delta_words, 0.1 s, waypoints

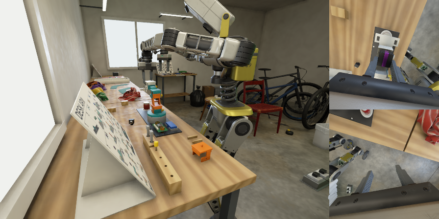R -4 85 1256, 0 100 0, -78 0 63, 64. L -112 141 991, 0 100 -1, 93 1 37, 35. Base. Camera 352, 0 32 95, 100 1 0

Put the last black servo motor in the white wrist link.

R down 1 away 1 tipaway 0 L left 2 down 6 near 2 tipaway 0 close 10 B500500500
